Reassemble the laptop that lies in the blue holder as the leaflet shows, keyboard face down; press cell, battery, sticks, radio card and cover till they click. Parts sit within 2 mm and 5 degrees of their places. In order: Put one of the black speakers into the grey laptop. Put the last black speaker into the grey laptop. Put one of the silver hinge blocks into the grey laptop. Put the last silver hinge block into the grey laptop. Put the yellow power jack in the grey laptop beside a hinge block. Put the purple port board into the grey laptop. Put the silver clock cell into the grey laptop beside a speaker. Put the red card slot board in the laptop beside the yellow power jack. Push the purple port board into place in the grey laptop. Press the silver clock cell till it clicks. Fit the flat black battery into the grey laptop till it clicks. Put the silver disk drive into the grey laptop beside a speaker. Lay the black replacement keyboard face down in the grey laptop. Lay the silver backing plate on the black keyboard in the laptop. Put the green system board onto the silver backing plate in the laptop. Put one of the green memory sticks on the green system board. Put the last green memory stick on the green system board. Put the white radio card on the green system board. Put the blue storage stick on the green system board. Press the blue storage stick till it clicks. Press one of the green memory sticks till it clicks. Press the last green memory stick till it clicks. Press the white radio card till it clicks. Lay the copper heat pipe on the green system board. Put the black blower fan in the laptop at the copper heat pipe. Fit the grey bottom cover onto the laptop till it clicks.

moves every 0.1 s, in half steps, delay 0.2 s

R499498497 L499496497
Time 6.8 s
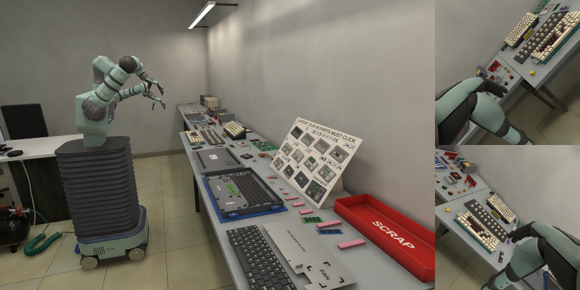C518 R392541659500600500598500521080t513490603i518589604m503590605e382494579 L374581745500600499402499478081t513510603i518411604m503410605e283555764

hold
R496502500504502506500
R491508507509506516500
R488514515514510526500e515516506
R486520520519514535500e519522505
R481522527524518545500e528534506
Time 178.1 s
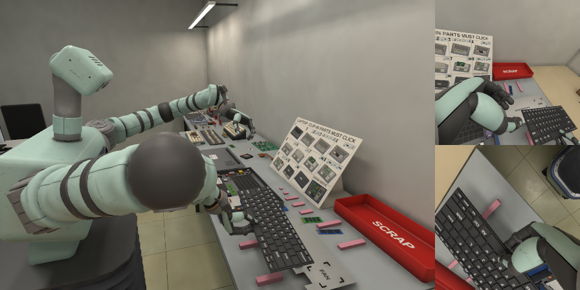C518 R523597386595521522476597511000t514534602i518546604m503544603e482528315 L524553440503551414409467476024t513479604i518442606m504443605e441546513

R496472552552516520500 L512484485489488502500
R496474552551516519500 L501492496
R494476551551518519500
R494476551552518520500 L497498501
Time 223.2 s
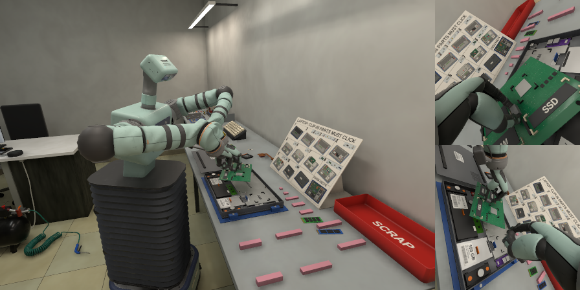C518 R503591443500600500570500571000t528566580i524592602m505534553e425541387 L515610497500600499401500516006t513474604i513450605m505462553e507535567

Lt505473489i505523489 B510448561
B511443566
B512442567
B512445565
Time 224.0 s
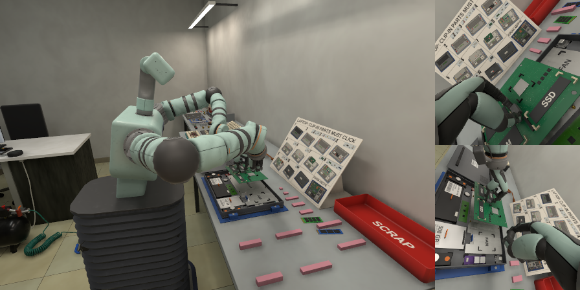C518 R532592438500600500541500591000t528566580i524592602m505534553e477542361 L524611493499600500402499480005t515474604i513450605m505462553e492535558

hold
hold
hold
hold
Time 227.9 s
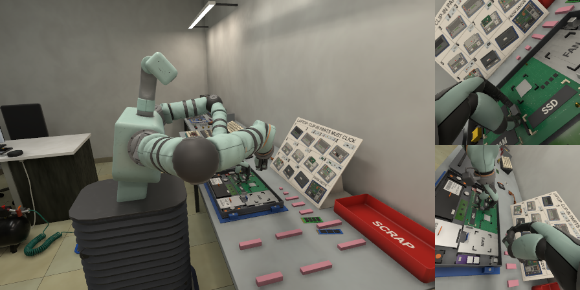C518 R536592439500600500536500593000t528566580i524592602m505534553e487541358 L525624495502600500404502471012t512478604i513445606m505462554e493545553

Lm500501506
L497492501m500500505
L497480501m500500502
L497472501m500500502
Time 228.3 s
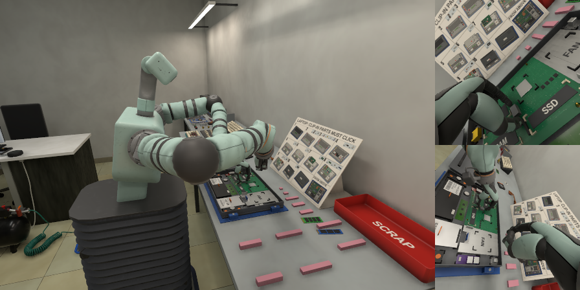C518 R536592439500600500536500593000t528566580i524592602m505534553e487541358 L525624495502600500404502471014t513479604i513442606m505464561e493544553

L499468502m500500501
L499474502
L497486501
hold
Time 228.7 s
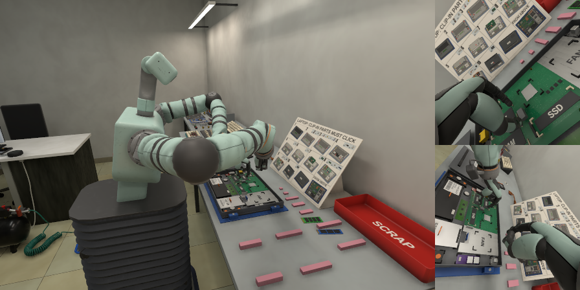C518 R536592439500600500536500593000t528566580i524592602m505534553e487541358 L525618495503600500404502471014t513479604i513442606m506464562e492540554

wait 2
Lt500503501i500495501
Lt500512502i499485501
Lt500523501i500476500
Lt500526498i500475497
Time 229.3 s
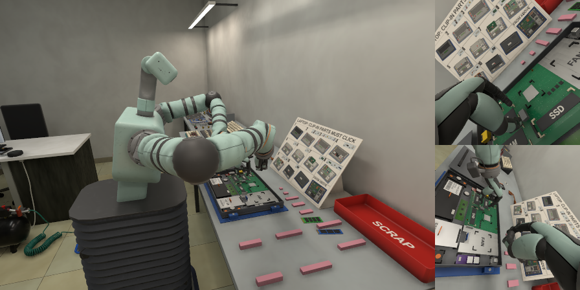C518 R536592439500600500536500593000t528566580i524592602m505534553e487541358 L525618495503600500404502471015t513480604i513441606m506464562e492540554

Lt500520497
hold
hold
hold
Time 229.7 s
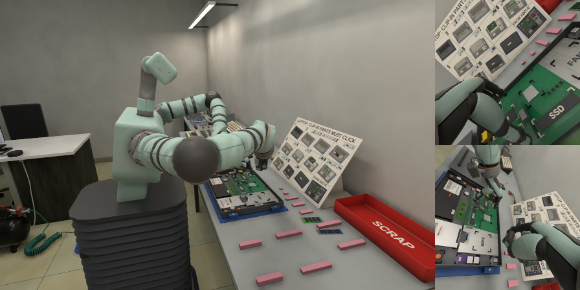C518 R536592439500600500536500593000t528566580i524592602m505534553e487541358 L525618495502600500404502471056t513508604i513415605m506464562e492540554

hold
L497498525t500498501i500503501
L496498550t500492501i500508496
L497500576500498500500t500489498i500511491
L496500597t500488494i500510488
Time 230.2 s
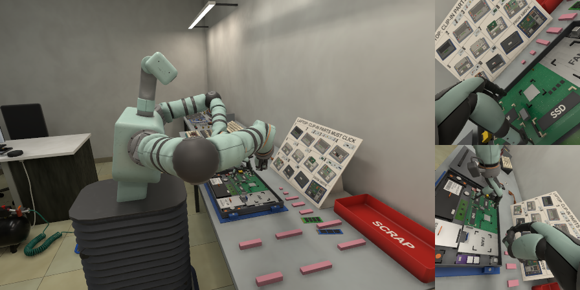C518 R536592439500600500536500593000t528566580i524592602m505534553e487541358 L525618498503600500404502471057t513510603i513416606m506464562e490540559

L495500611500498500500i500509489
L495502622i500503494
L494502624t496503492i500503497e429500593
L494502624500498500500t499504489i500502499e422498584
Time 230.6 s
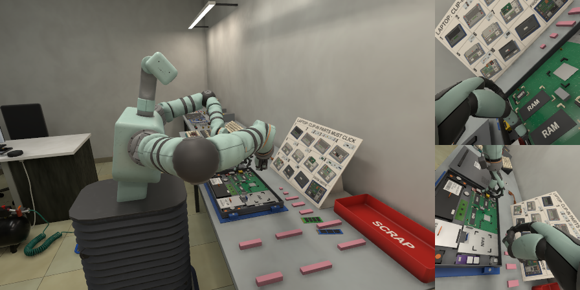C518 R536592439500600500536500593000t528566580i524592602m505534553e487541358 L525618517502600500405502470033t516492603i513430594m506464562e483541574

L494502624t499501488e419500572
L494502624502498501500t500498493
L495502622t500496495
L497500623502498501500t500495497
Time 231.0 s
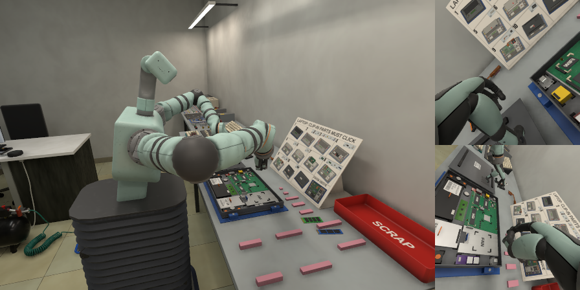C518 R536592439500600500536500593000t528566580i524592602m505534553e487541358 L524619544503600499405502469032t513493595i513433591m506464562e465540593

L497500623t500499500i500502500
L497500623500498500500t500494499i501507498m500500499
L495502622t500498500i500502500m500499500
L495500622502498501500i499498501m500500501e462494509
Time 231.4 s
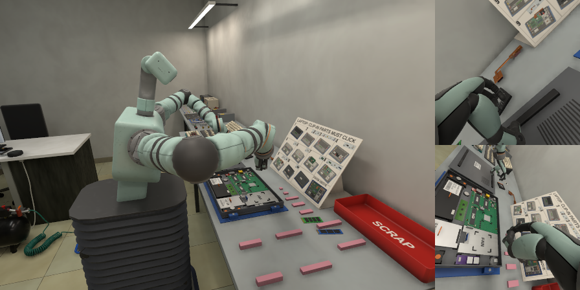C518 R536592439500600500536500593000t528566580i524592602m505534553e487541358 L523620575502600500405502468027t513489591i513435591m506464562e443541605

L495500622i499496501
L495502620502498501500
L495506622
L495508620
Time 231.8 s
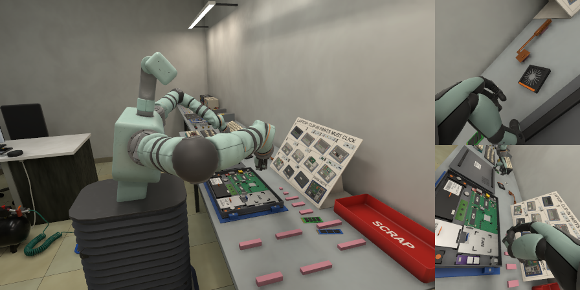C518 R536592440500600500536500593000t528566580i524592602m505534553e487542358 L522621599501600500406501467024t513486591i513435591m506464563e436540607

L495512609502498501500
L495516592
L498516568
L498512544
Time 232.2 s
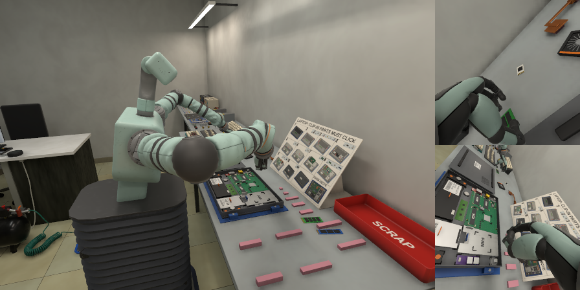C518 R536592440500600500536500593000t528566580i524592602m505534553e487542358 L521624628501600499406500465025t513487591i513434591m506464563e437544607

L496504522
hold
hold
hold
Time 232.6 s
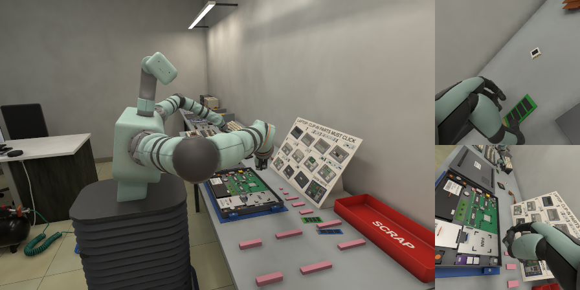C518 R536592440500600500536500593000t528566580i524592602m505534553e487541358 L521627637501600500406500465025t513487591i513434591m506464563e438547608

hold
hold
L500496496
L500496494
hold
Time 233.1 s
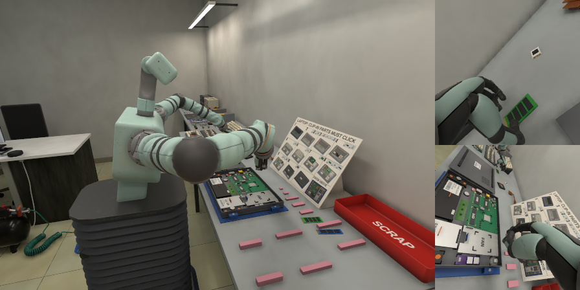C518 R536592440500600500536500593000t528566580i524592602m505534553e487542358 L521627637501600500406501465025t513487591i513434591m506464563e438547608

hold
hold
L499510502499500502500
L499524504
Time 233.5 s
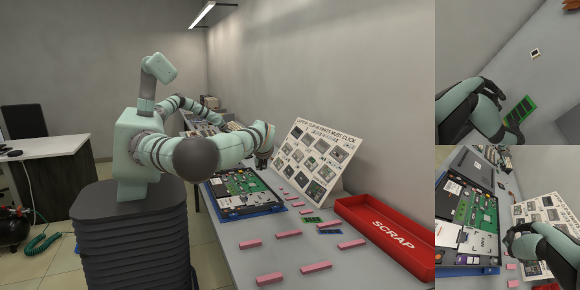C518 R536592440500600500536500593000t528566580i524592602m505534553e487541358 L521627636501600500406501465025t513487591i513434591m506464563e438547608

L497526501
L498520499
L498510499
hold
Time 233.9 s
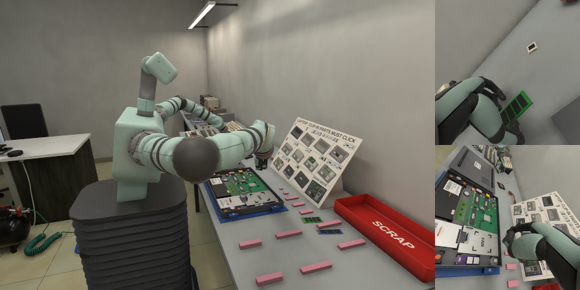C518 R536592440500600500536500593000t528566580i524592602m505534553e487542358 L521633637500600500406500465025t513487591i513434591m506464563e440550607

hold
Lt501495500i501505501
hold
hold
Li500505500
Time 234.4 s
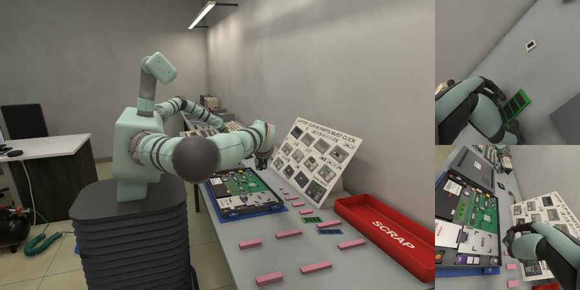C518 R536592440500600500536500593000t528566580i524592602m505534553e487541358 L521633637500600500406500465022t513484591i514436591m506464563e440551607

Li500505500
Lt500499500i500505500
Lt500497500i500505500
Lt501496500i501505500
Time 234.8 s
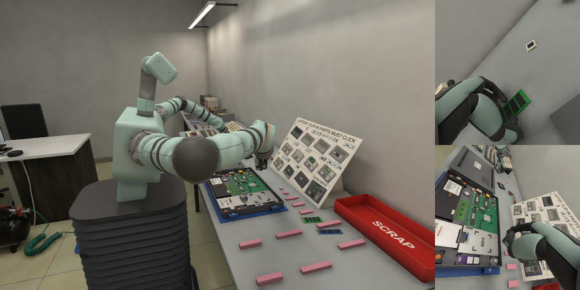C518 R536592440500600500536500593000t528566580i524592602m505534553e487542358 L521633637500600500406500465016t514481591i514442592m506464563e440551607

Lt500500499i500502499m500500499
Lt500497498i501504498m500500498
Lm500500497
Lt500495499i501505499m500500497
Lt500496499m500500497
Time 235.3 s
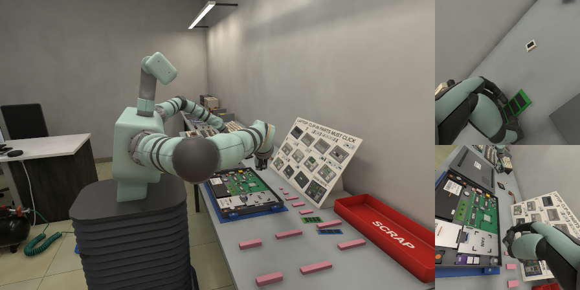C518 R536592440500600500536500593000t528566580i524592602m505534553e487542358 L521633637500600500406500465015t514481591i514443591m506464561e440551607

Lm500500497
L499494497
L499484497m500500497
L499468491e499478497
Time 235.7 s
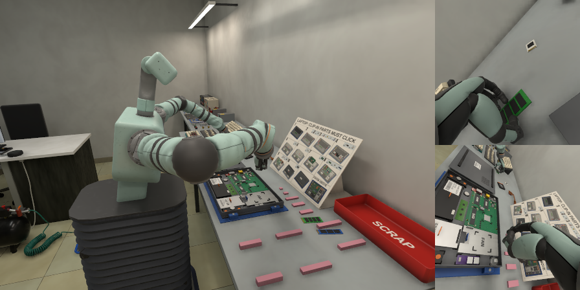C518 R536592440500600500536500593000t528566580i524592602m505534553e487542358 L521633637500600500406500465015t514481591i515443592m506464557e440551607

L498454476
L497442450
L495434421500502500500m500499499
L494442397500504500500
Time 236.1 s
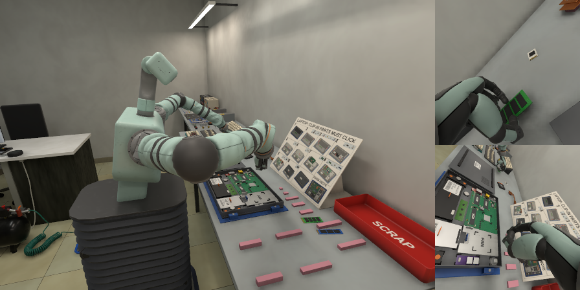C518 R536592440500600500536500593000t528566580i524592602m505534553e487541358 L521626633500600500406500465015t514481591i515443592m506464555e439546607

L494464380
L495482372499502502500
L494492368499504502500
L494496368
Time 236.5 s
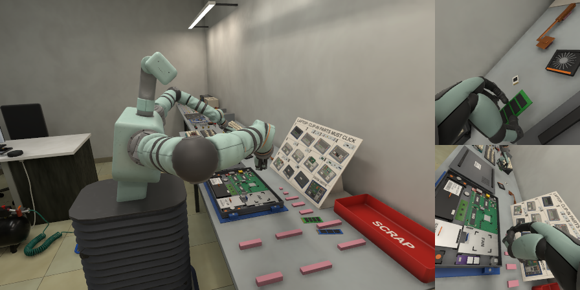C518 R536592440500600500536500593000t528566580i524592602m505534553e487542358 L520616607500600501406500467015t514481591i515443592m506463554e433537607

L492498367498504499500e543496488
L492498369498504499500e553492484
L494498369e569496477
L495498370497502501500e578498469
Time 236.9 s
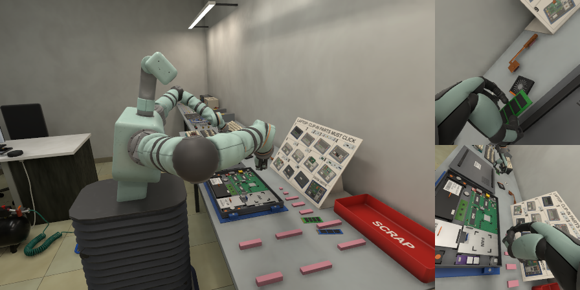C518 R536592440500600500536500593000t528566580i524592602m505534553e487541358 L519616581500600501405500469015t514481591i515443592m506463554e438536605

L494498369497504501500e582498463
L494496369e592498449
L493496371500504500500e595496435
L493498371e595498423
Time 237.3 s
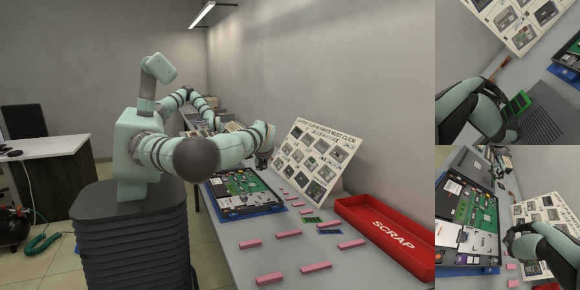C518 R536592439500600500536500593000t528566580i524592602m505534553e487542358 L519616552499600500404500472015t514481591i515443592m506463554e454535599

L491504371498502499500e594504409
L493508378498504499500e582506401
L495514389e569510402
L493516410498502499500
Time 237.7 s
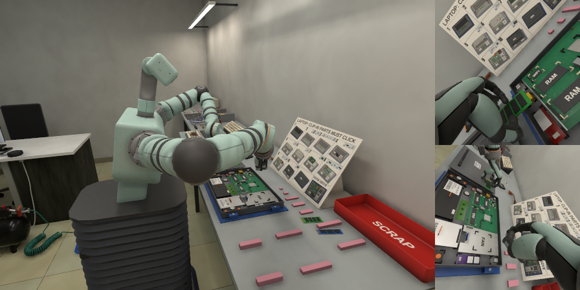C518 R536592439500600500536500593000t528566580i524592602m505534553e487542358 L518617520500600501403500474015t514481591i515443592m506463554e480535576

L494518438
L496508464
L497502486
L498498499
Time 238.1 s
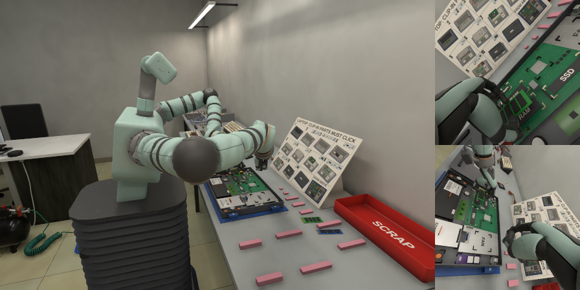C518 R536592439500600500536500593000t528566580i524592602m505534553e487541358 L517620505500600501403500475015t514481591i515443592m506463554e487537563

hold
hold
hold
hold
L498498506
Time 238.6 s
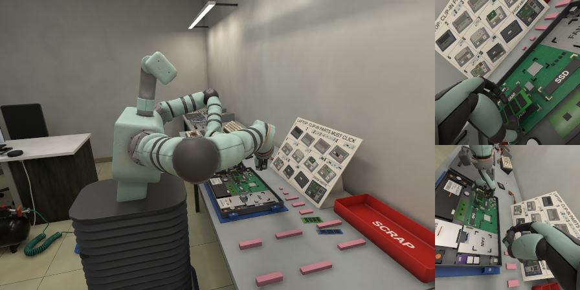C518 R536592439500600500536500593000t528566580i524592602m505534553e487541358 L517621504500600500403500475015t514481591i515443592m506463554e488538562

hold
hold
hold
L496510500494500498500
L496522500491500496500
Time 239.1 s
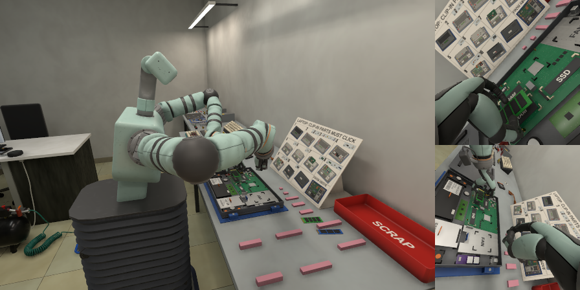C518 R536592439500600500536500593000t528566580i524592602m505534553e487541358 L517621505500600500403500475015t514481591i515443592m506463554e488538562

L497524501
L497520501498498499500
L496510500498498499500
hold
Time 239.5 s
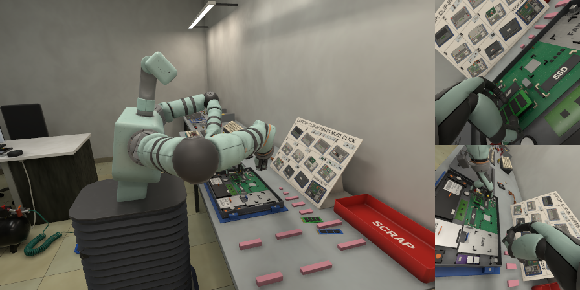C518 R536592439500600500536500593000t528566580i524592602m505534553e487541358 L517625504501600496403500475015t514481591i515443592m506463554e488542564

L497496501
hold
Lt500497499i500504498
Lt500499500i500501500
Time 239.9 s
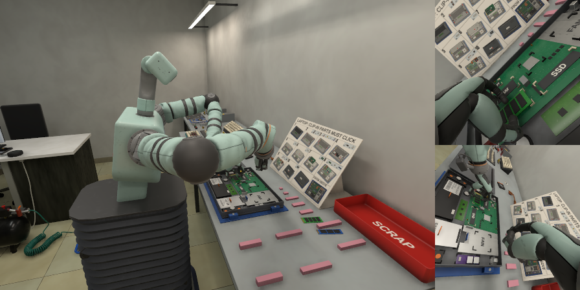C518 R536592439500600500536500593000t528566580i524592602m505534553e487541358 L517627504501600495403500474015t514480591i515443592m506463554e489544564

Lt500501500i500499500
Lt500502500i500498500
Lt500503500i500497500
Lt499506500i499493500m500501503
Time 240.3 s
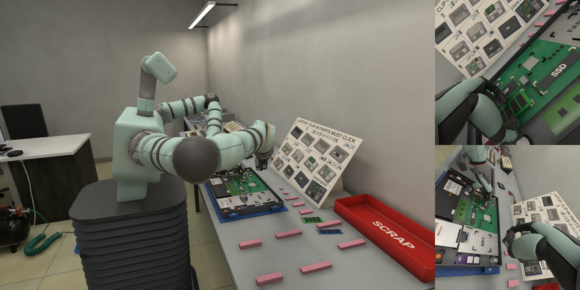C518 R536592439500600500536500593000t528566580i524592602m505534553e487541358 L517627504501600495403500474016t514481591i514442593m506463554e489543564

Li499494499m500500505
Lm500500505
Lt500501499m500500505
hold
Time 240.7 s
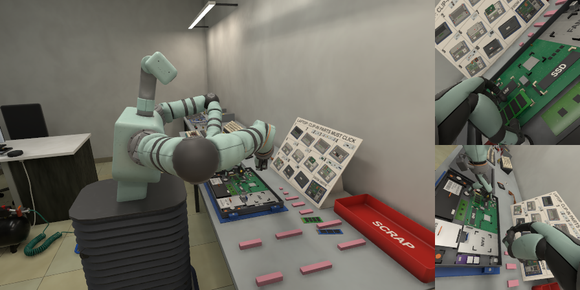C518 R536592439500600500536500593000t528566580i524592602m505534553e487541358 L517627504501600495403500474025t513487591i513436592m506463558e489543564

R501498498 L497494501
R512506490500502500500 L497480501
R526514478503504499500 L498466506500502500500
R544524463503504497500 L492456527500514500500
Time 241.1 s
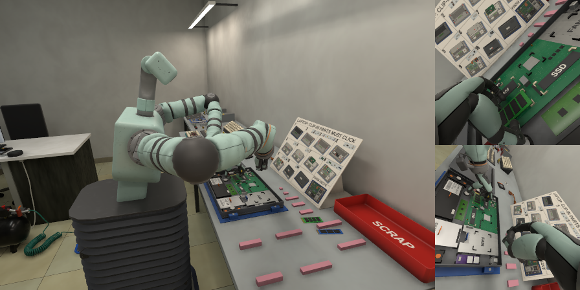C518 R536592439500600500536500593000t528566580i524592602m505534553e487541358 L517626504501600495403500474025t513487590i513435592m506463562e489543564

R560534450503506497500 L486450555502528501500
R569540442503508497500 L480446582502540501500
R577544437505508498500 L477444600502548501500
R578546435505508498500 L474444608504552501500e365468609
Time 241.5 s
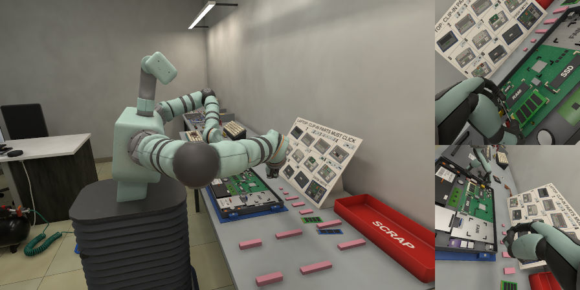C518 R546598431501600503539497592000t528566580i524592602m505534553e487544357 L516618510501600496401500485025t513487590i513435592m506463562e482537574

R578546433504508495500 L474446608504554501500e354466588
R576544435504508495500 L474446603504552500500
R573544438504508495500 L475448600503550499500
R569540442502508494500 L482448594502546501500
